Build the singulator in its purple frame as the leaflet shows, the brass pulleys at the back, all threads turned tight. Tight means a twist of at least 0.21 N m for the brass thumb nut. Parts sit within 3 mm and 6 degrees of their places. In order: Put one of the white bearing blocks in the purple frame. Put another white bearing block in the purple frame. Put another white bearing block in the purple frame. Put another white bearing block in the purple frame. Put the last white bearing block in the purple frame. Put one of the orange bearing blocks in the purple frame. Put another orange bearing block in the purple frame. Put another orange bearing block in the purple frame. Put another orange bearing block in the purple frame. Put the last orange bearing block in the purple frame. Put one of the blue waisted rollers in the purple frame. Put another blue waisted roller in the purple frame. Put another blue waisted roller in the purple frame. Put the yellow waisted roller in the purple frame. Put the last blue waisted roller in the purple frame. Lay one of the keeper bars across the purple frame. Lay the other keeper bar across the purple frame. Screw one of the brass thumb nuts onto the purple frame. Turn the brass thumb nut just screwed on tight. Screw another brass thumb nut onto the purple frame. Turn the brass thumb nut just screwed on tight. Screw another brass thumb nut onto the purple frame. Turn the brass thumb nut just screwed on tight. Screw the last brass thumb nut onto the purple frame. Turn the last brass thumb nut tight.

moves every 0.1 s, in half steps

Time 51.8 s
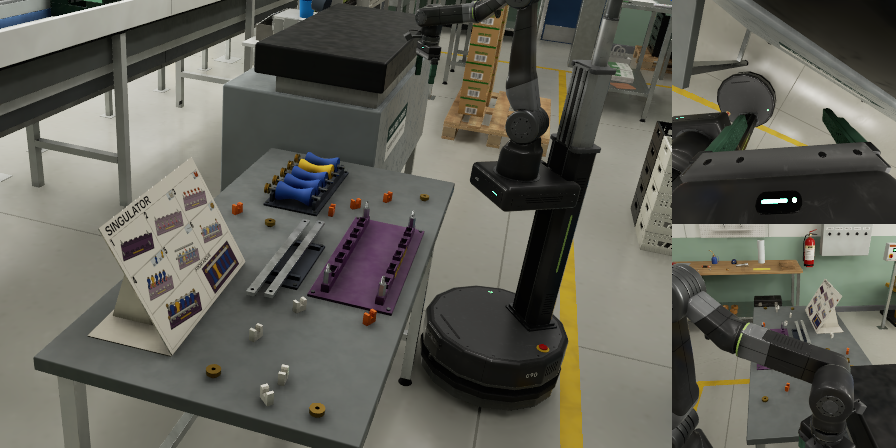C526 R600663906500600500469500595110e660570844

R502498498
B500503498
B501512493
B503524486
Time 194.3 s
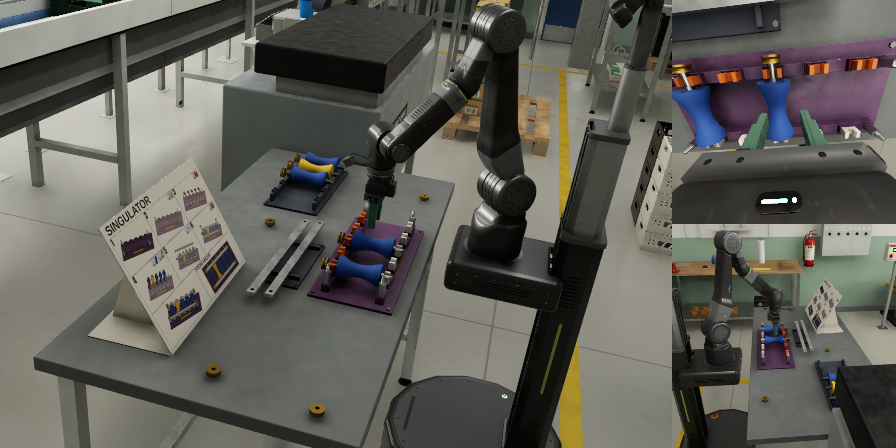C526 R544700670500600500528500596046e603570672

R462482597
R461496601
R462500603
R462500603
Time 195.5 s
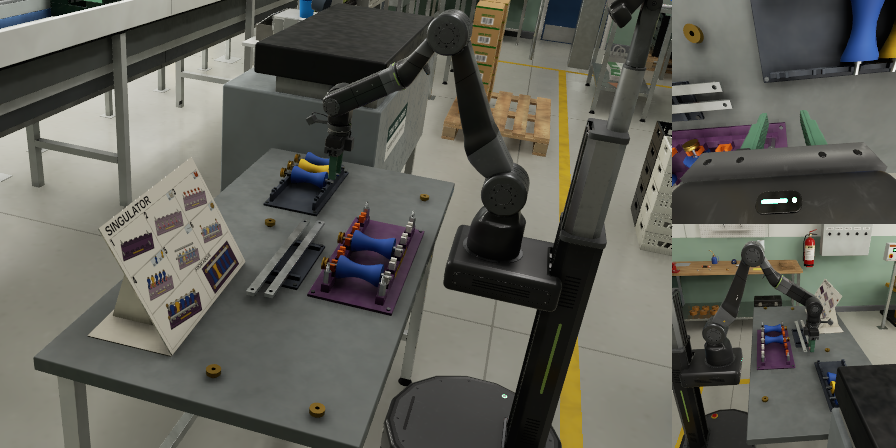C526 R518698737500600500528500596046e579581699

R463498601
R462498599
R462500599
R464508596
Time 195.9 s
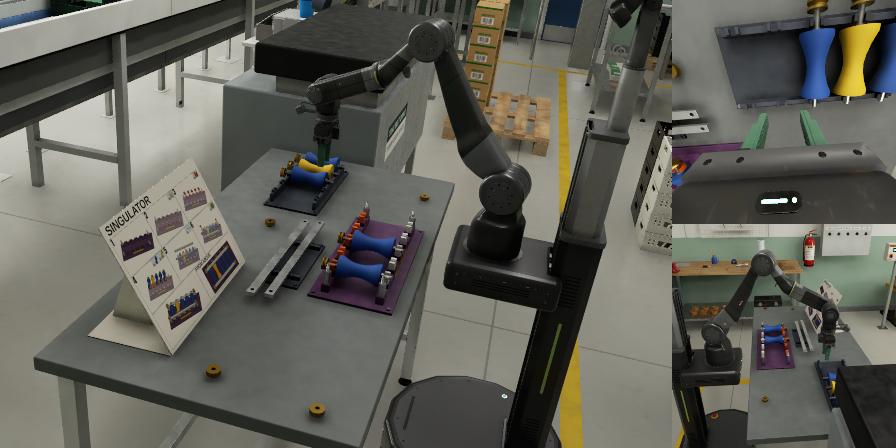C526 R509698759500600500528500596046e571590711

R465518594
R473530572
R485538542
R494530516
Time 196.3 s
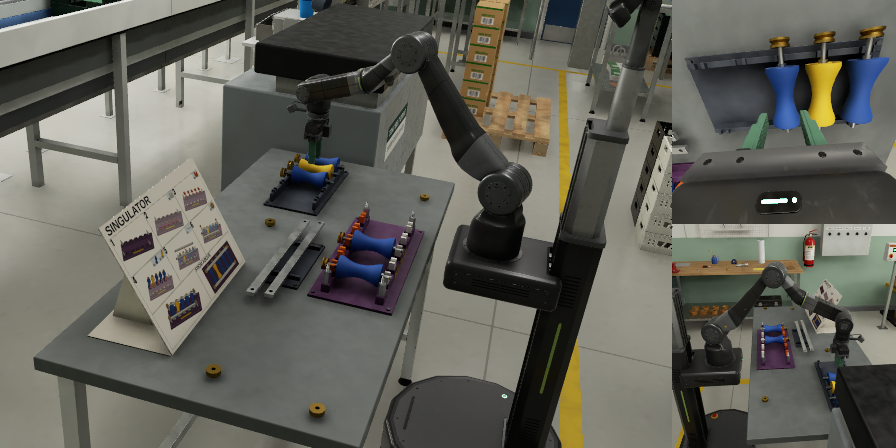C526 R503703775500600499528500596046e563600721

hold
hold
hold
hold
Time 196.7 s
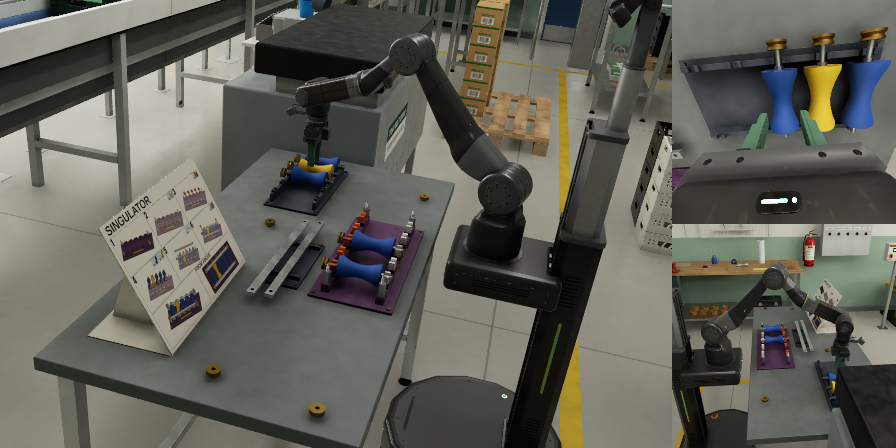C526 R503706776500600500528500596046e562601721

hold
hold
hold
R503498495
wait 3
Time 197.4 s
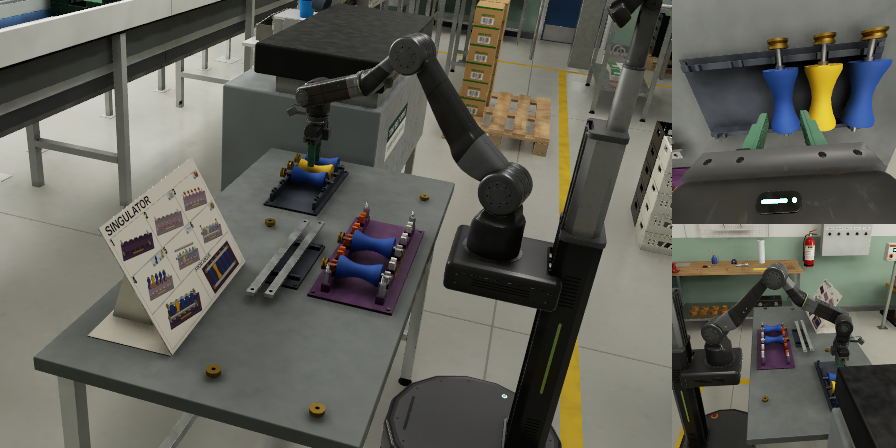C526 R503706775500600500528500596046e563601721

R494518500
R489540499
R491562498
R498572499
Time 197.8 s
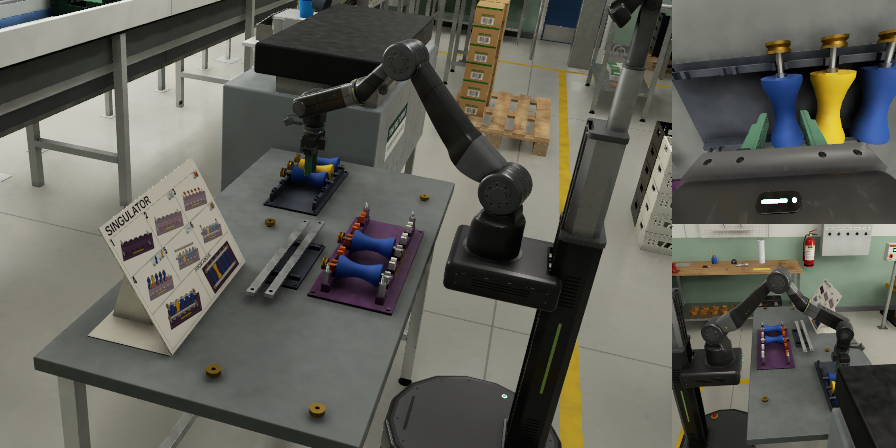C526 R501717775500600500528500596046e559605723

R501558498
R501534498
R501514498
hold
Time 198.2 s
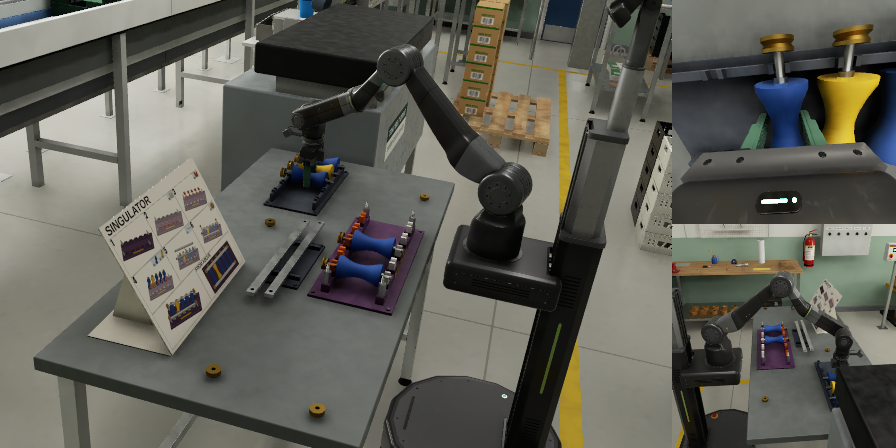C526 R501724775500600500528500596046e556610724

R502498499
R502498499500500500460
R502498499500500500460
R501498498500500500460
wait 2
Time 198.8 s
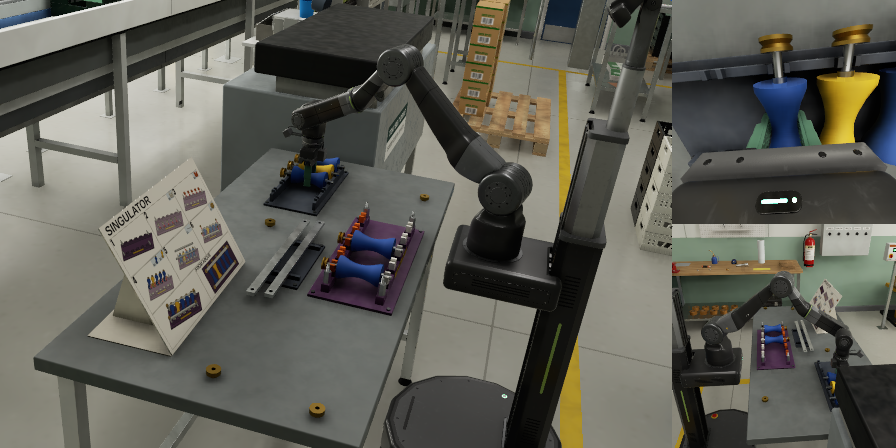C526 R501724776500600500528500596035e556610725

R501498498500500500490
R501498498500500500490
R501498498500500500490
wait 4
R501478498
R501452498
R501418498
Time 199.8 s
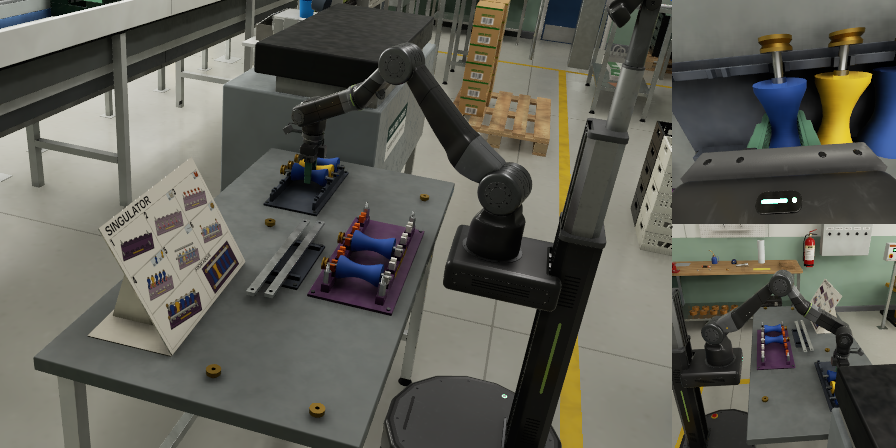C526 R501721775500600500528500596035e557608724

R506402492
R519408467
R538430437
R548460417
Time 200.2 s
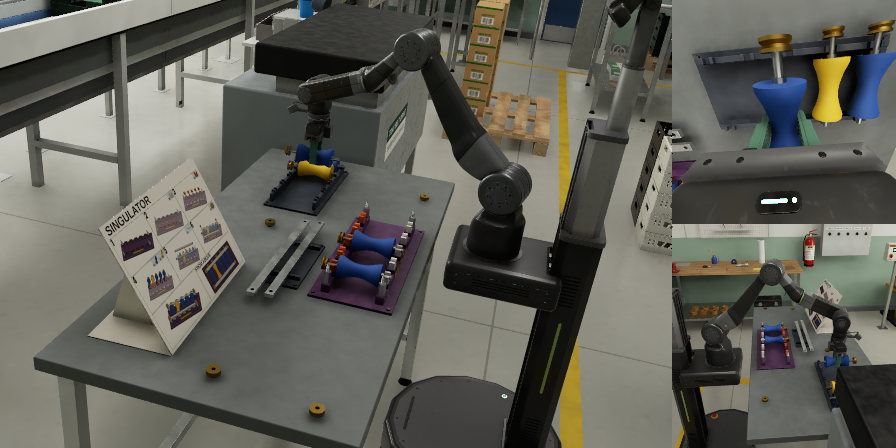C526 R504702771500600500528500596035e566595716

R554484407
R557494404
R559496403
R558498406
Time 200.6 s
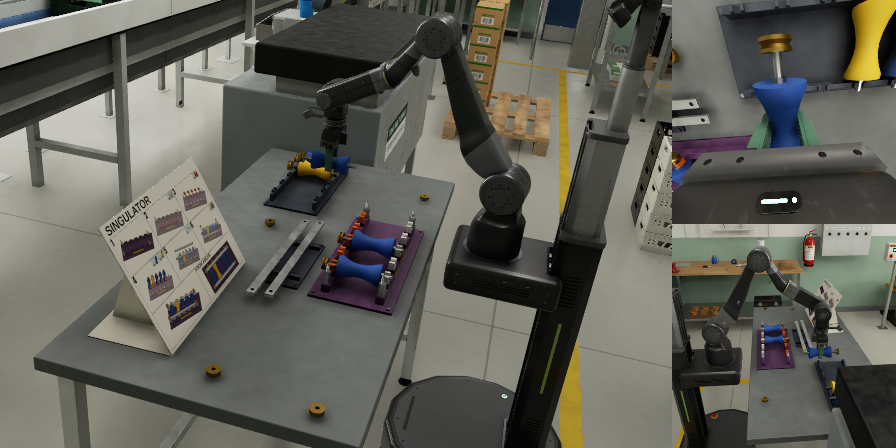C526 R517699748500600500528500596035e577584704

R558498406
R558496406
R557496404
R557498404
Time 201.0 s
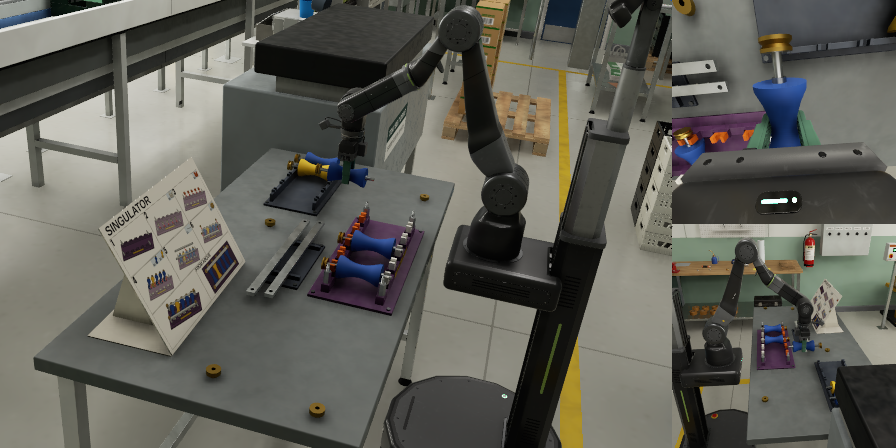C526 R530699727500600500528500596035e588576693

R558498406
R558498406
R558498406
R558496406
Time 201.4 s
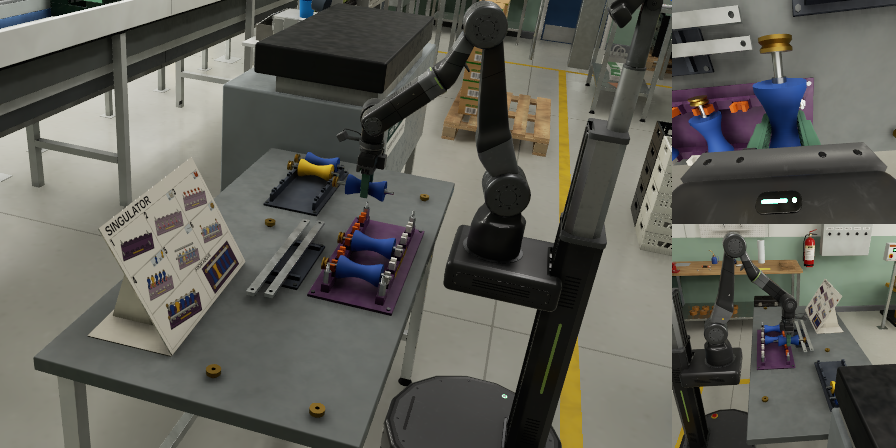C526 R542699706500600501528500596035e600571684

R558498406
R556500408
R554504413
R540510432
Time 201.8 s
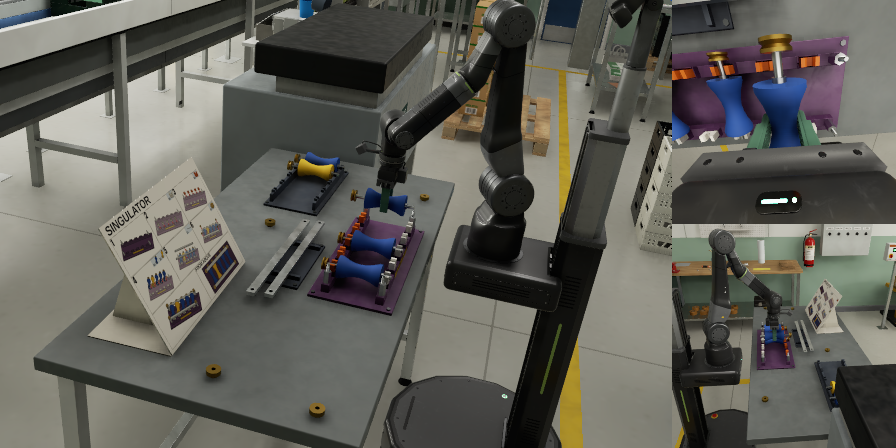C526 R555700685500600501528499596035e612568678

R527514457
R513508480
R503502495500500500500
hold
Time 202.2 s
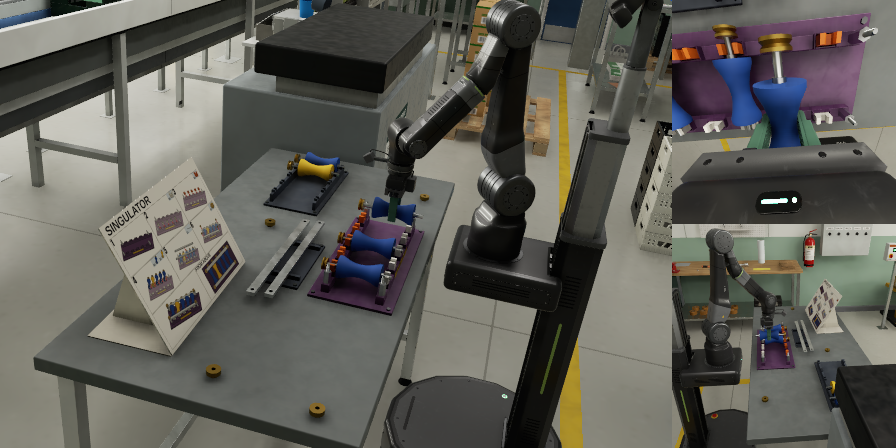C526 R559702679500600500528500596035e612568676

hold
hold
hold
hold
hold
R501498502
hold
hold
R500498500
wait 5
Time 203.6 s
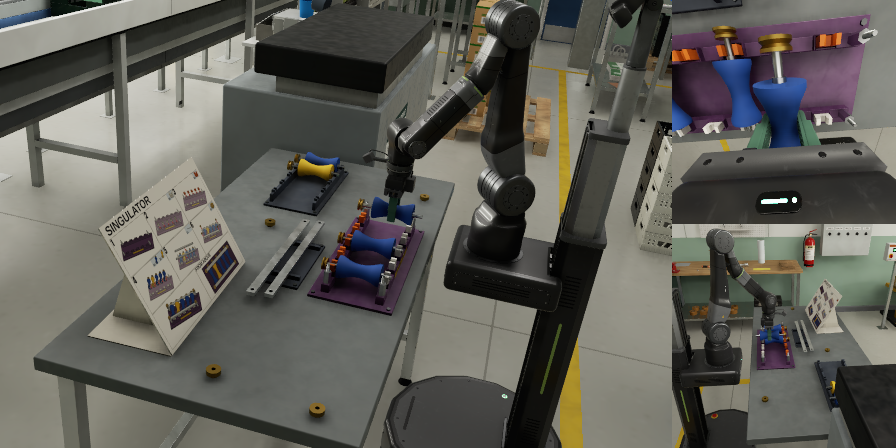C526 R558702680500600500528500596035e612568676

R487512506
R476528509
R469550509
R473562508
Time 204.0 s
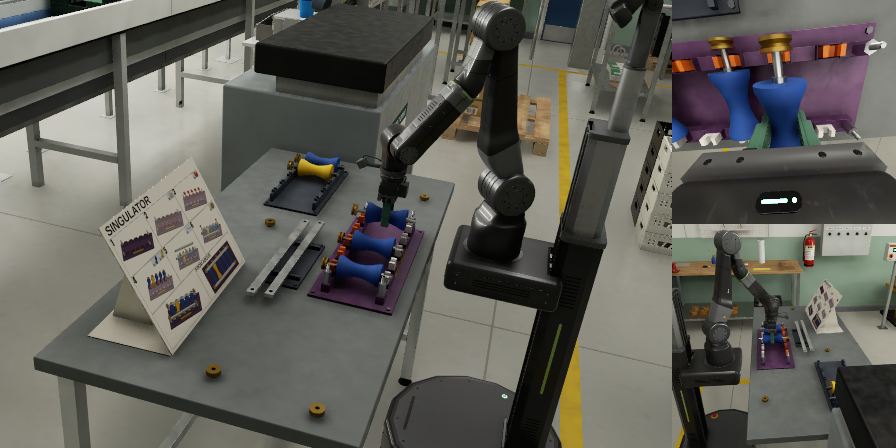C526 R555707681500600500528500596035e601571674

R485552505
R497536503
R502526501
R502520501
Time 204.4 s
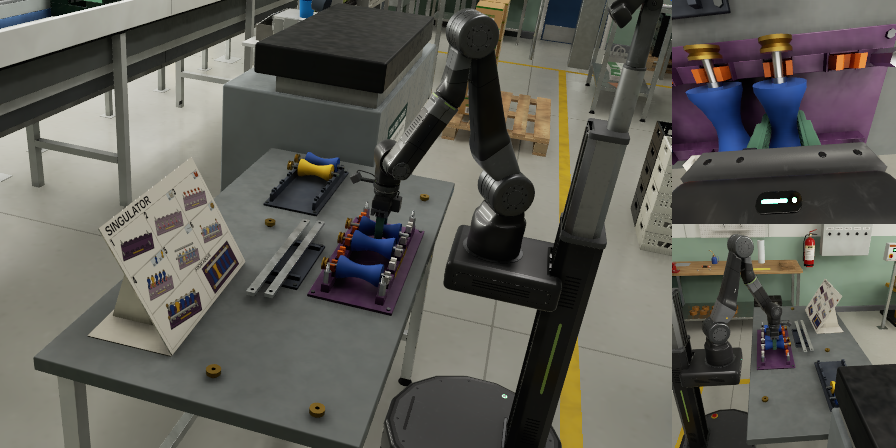C526 R552718682500600500528500596035e588576672

R502510499
hold
hold
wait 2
R502500501500500500510
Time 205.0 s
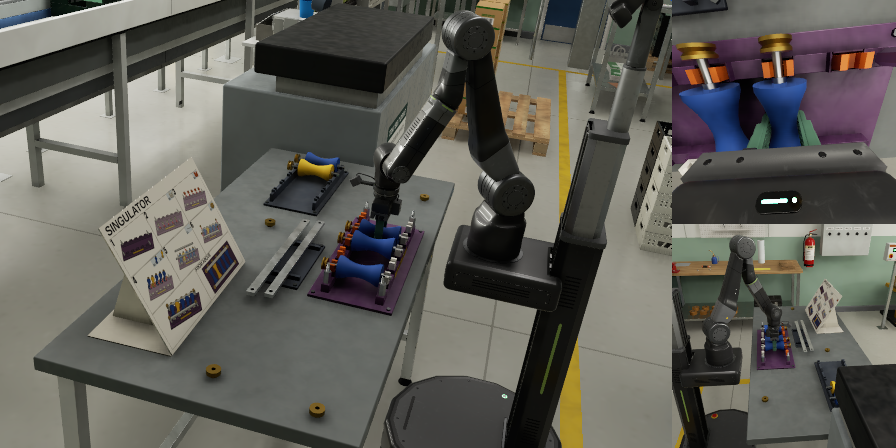C526 R552720682500600500528500596035e586576672

hold
hold
hold
hold
hold
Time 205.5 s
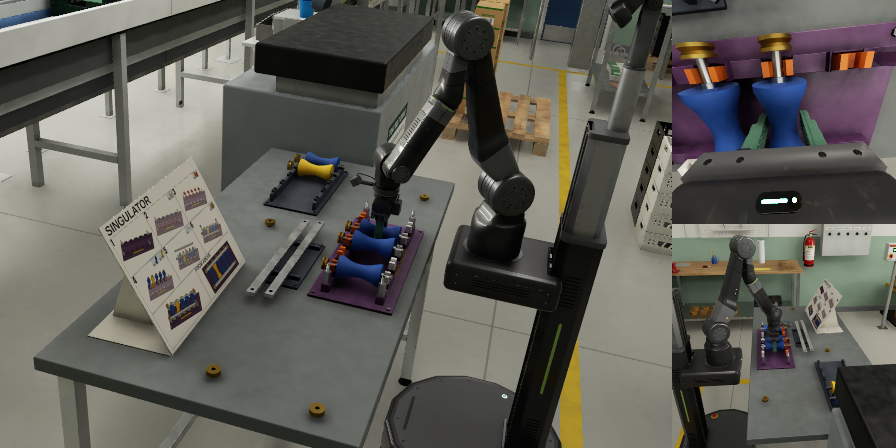C526 R552720682500600500528500596045e586576672

R500488500
R500468500
R501442502
R500416506
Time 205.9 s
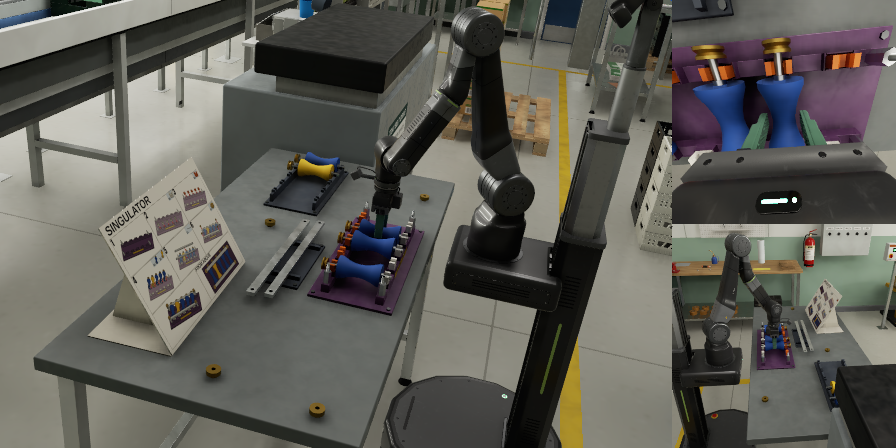C526 R552716682500600500528500596045e594573674

R491414526
R480434558
R466460583
R461482595
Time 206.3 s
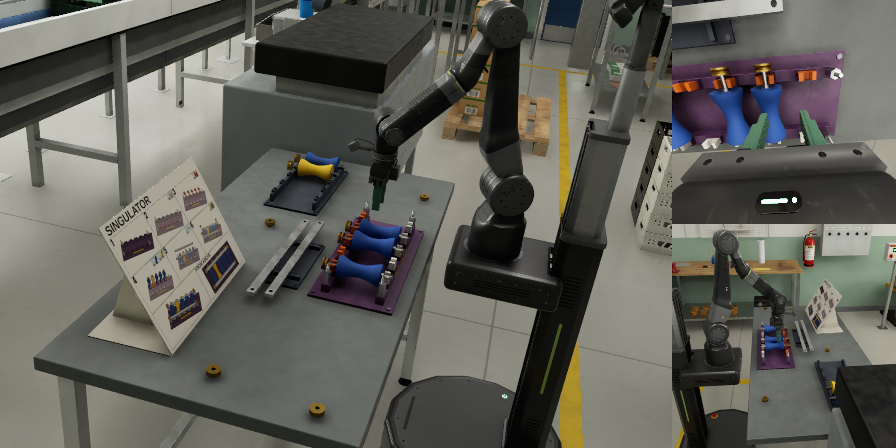C526 R549699690500600500528500596045e606569680

R461496599
R461500601
R459502602
R461502601
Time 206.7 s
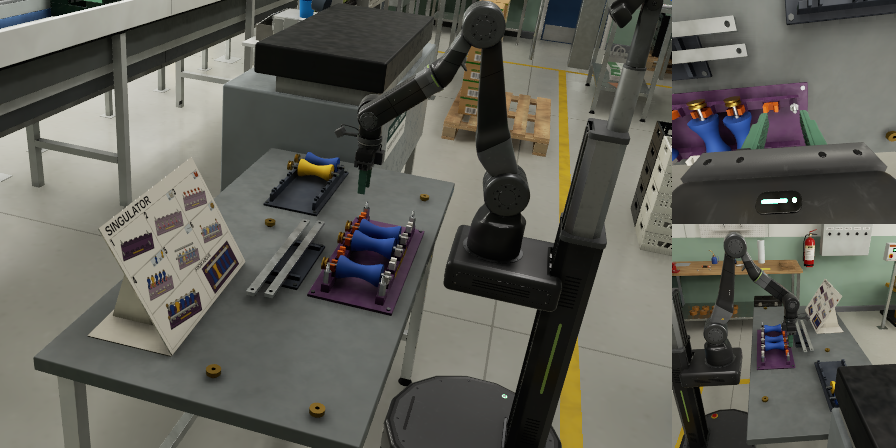C526 R538698715500600500528500596045e596572688

R461502601
R461500601
R460502599
R460502599
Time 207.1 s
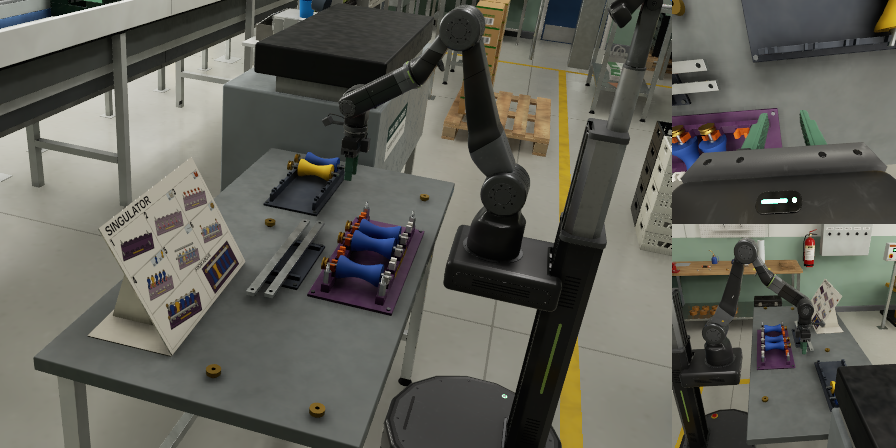C526 R530698734500600500528500596045e586577698

R460500599
R462498599
R462500599
R462500599
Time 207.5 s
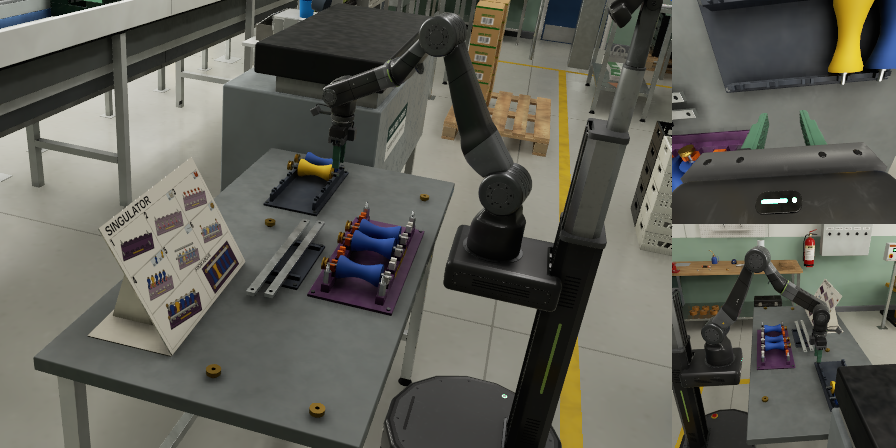C526 R520698760500600500528500596045e577585710

R462500599
R462498597
R461506595
R463518592
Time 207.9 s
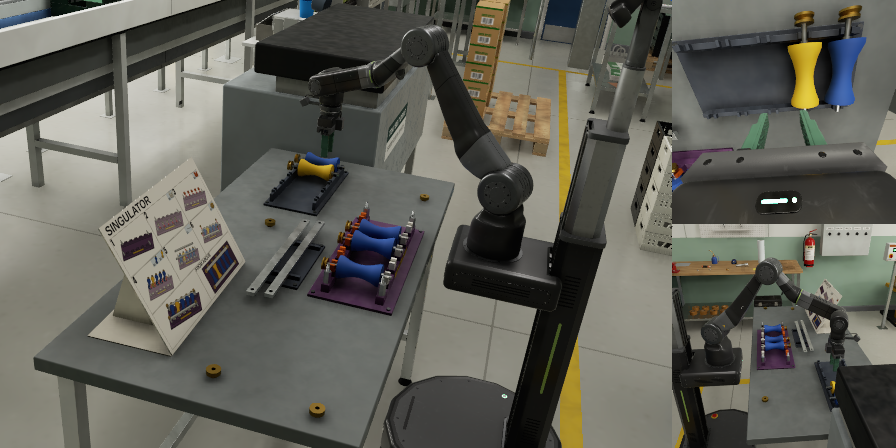C526 R512698779500600500528500596045e569597723

R473530572
R485538540
R494530514
hold
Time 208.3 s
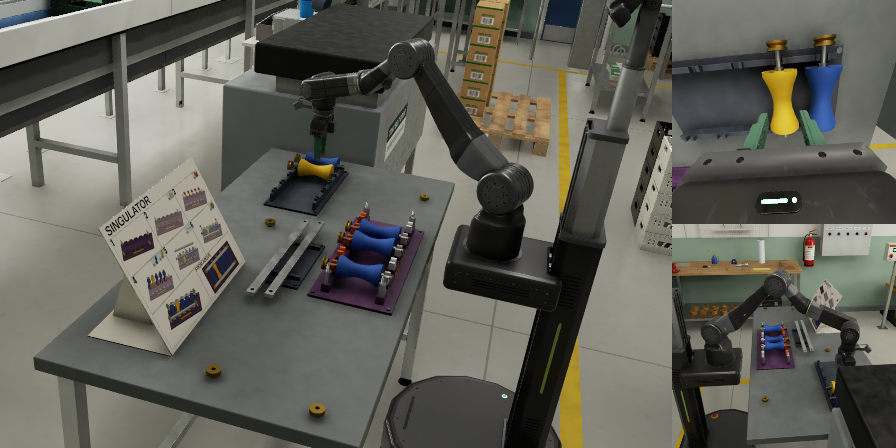C526 R507706793500600500528500596045e563606731

R501500498
R501498498500500500500
R501498498
hold
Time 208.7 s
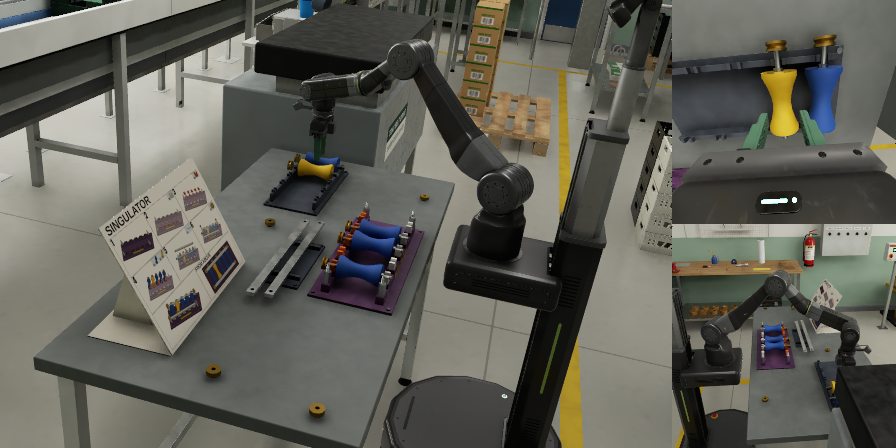C526 R507706793500600500528500596045e563607731

hold
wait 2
R503496495
hold
hold
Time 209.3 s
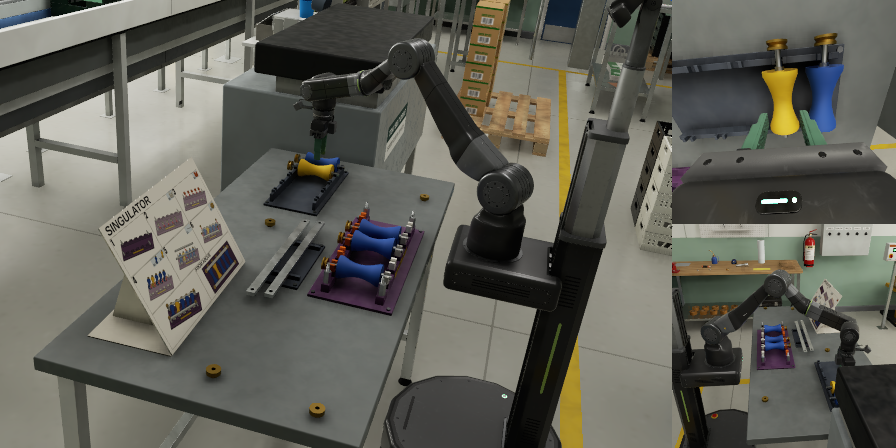C526 R507706792500600500528500596045e563606731

hold
R494518495
R490540495
R491560497
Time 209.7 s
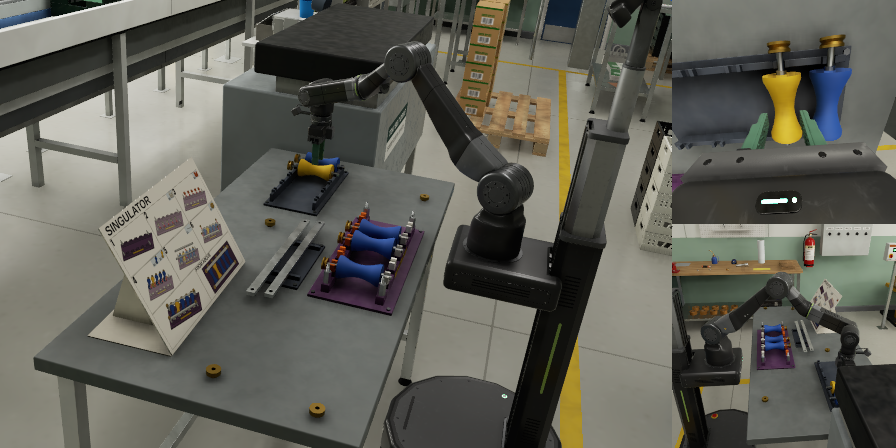C526 R506712792500600500528500596045e561609731

R498570499
R501556498
R501534498
R501514498
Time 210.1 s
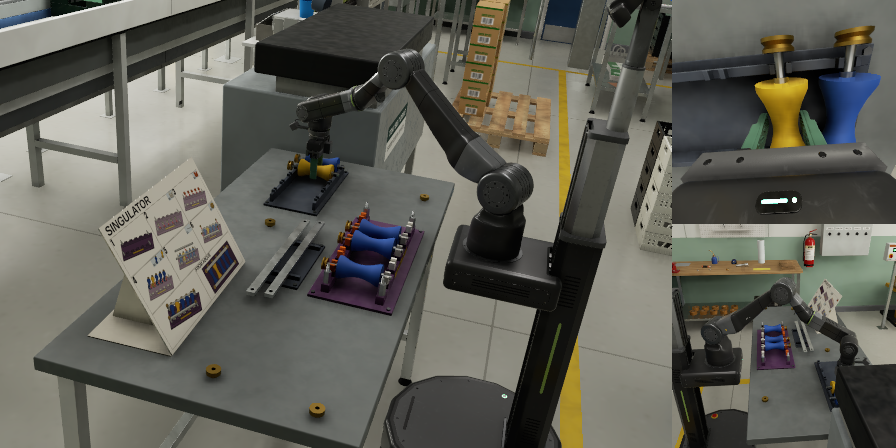C526 R505724792500600500528500596045e558614734

hold
hold
R501498498501500502460
R501498498500500500460
R502498499500500500460
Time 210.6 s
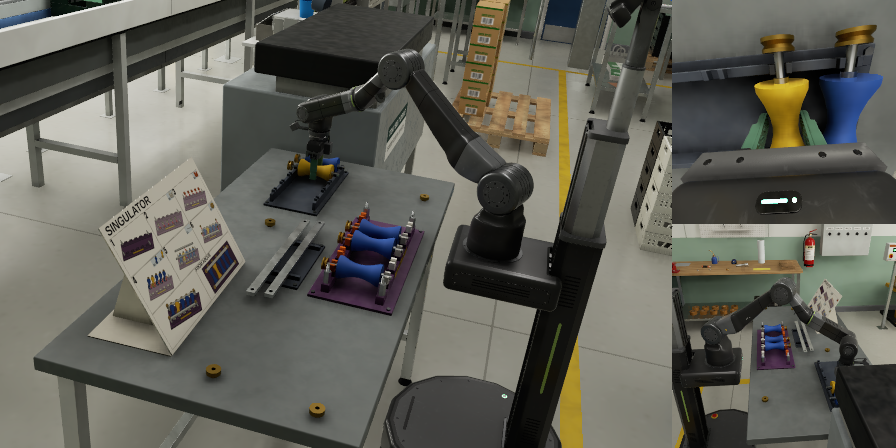C526 R505724792500600500528500596045e558615734

hold
R501498498500500500460
hold
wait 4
R501478496
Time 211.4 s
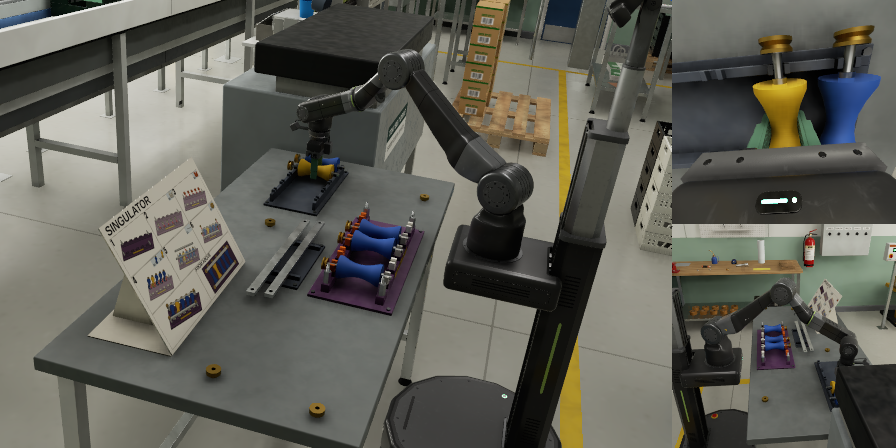C526 R505724792500600500528500596035e558615734

R501454496
R501422496
R503402491
R511406466
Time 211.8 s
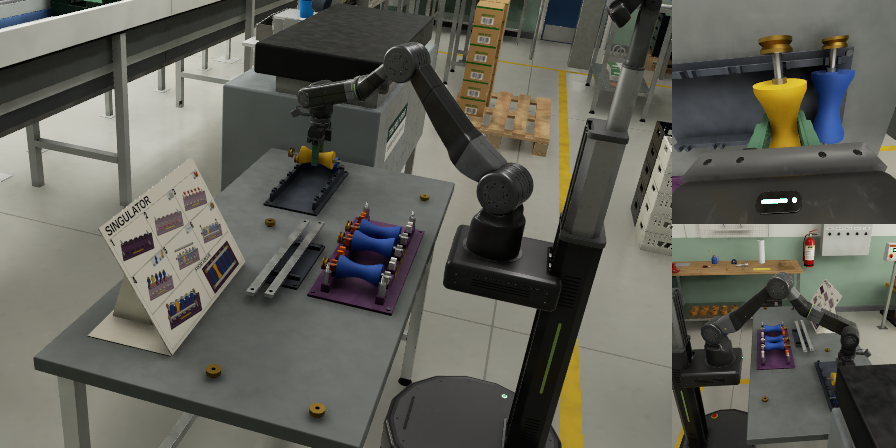C526 R505712792500600500527500596035e562608731

R519428436
R525458415
R527482402
R530494397
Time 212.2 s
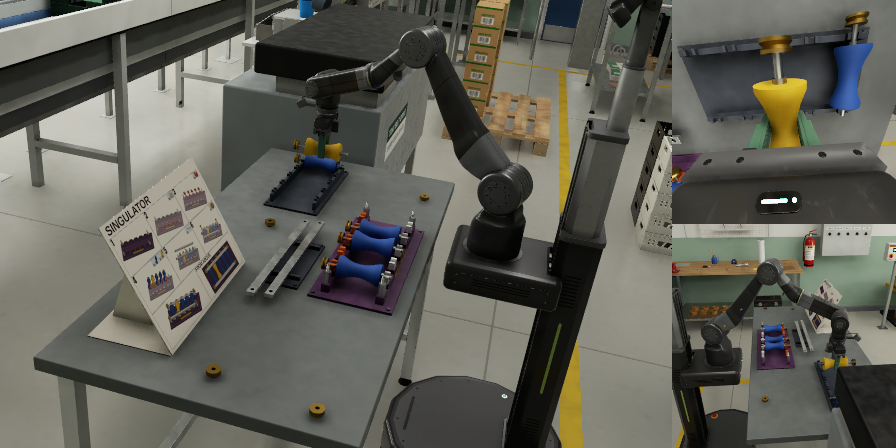C526 R510699774500600500528500596035e569594719

R530496395
R530496395
R530496397
R532498397
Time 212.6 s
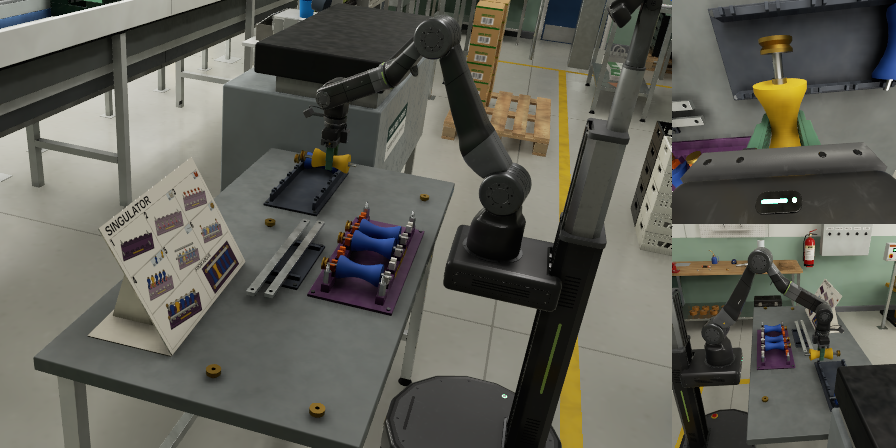C526 R517699751500600500528500596035e576585706

R532498397
R530496397
R530496397
R530498397
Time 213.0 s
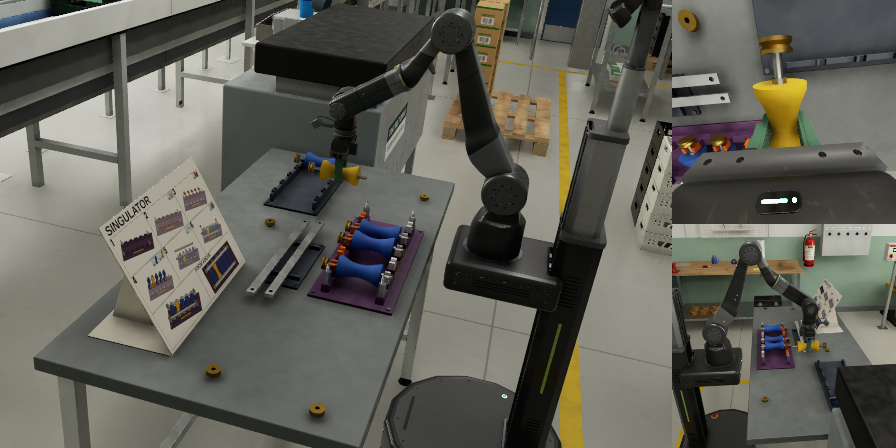C526 R524699728500600500528500596035e583578694

R530498397
R530496397
R530496397
R531498399
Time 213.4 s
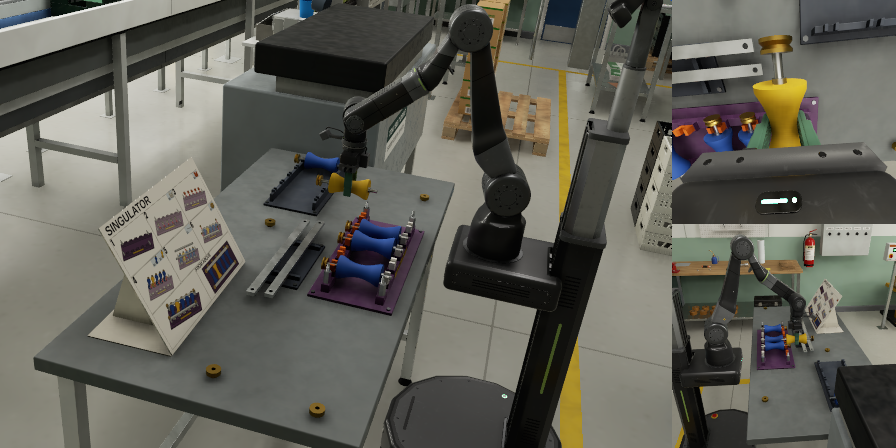C526 R530699706500600500528500596035e591574684

R529498400
R530496397
R530496397
R528498398
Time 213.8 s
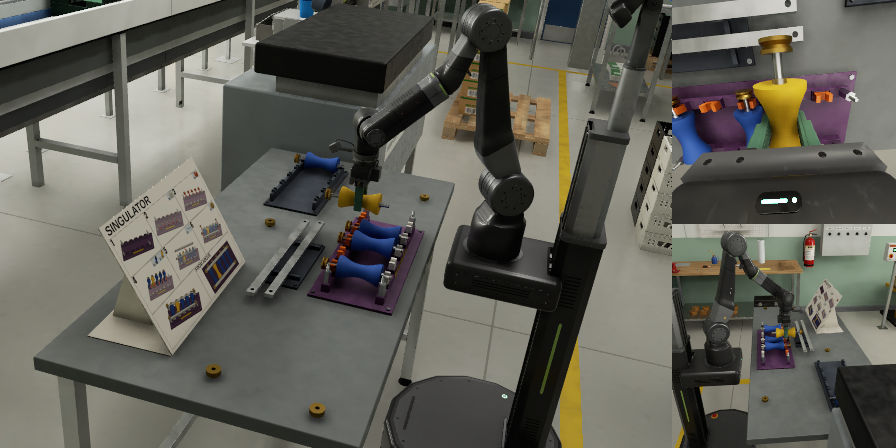C526 R537699683500600501528499596035e598572676

R529498400
R531498399
R530498397
R528500398
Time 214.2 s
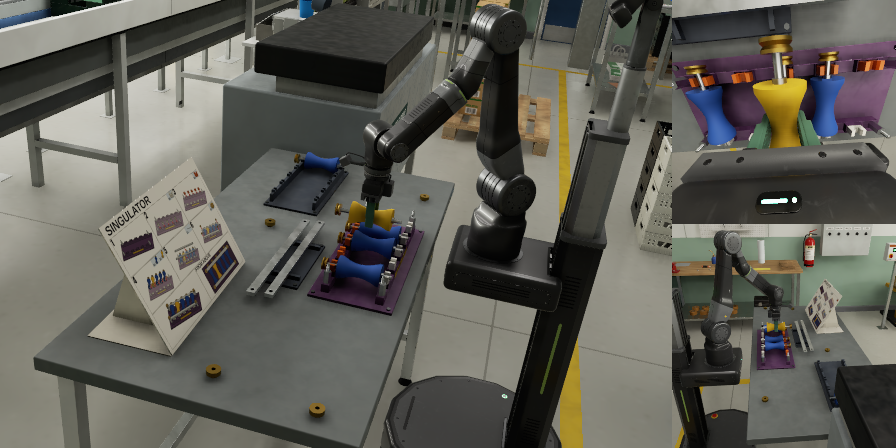C526 R543699660500600501528499596035e603571669

R526504405
R519510430
R512514455
R504510480
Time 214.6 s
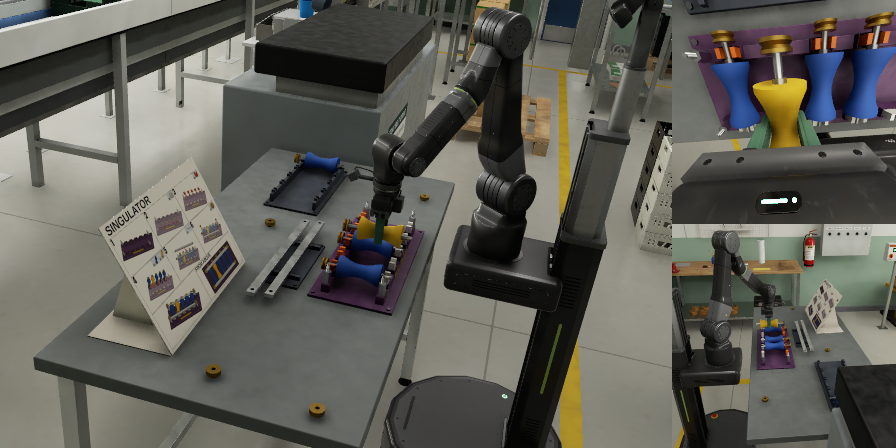C526 R548702644500600500528500596035e604572662

R501502496500500500500
hold
hold
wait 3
R501498504
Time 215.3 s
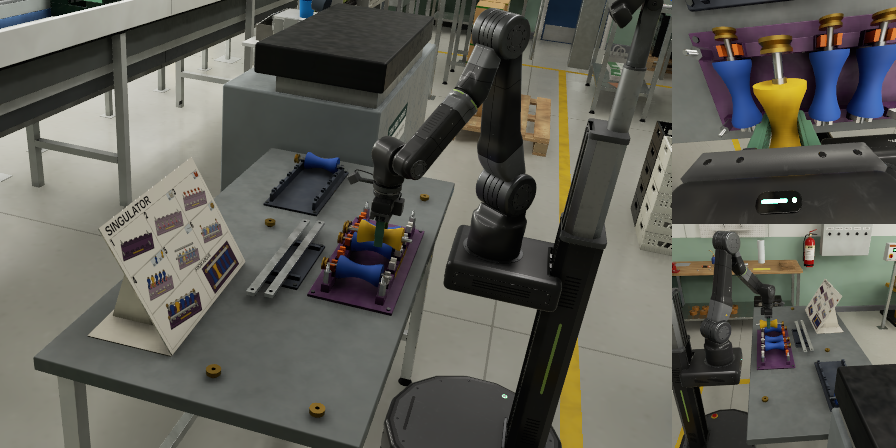C526 R548703643500600500528500596035e603572662

hold
R501498504
hold
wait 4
R487510506
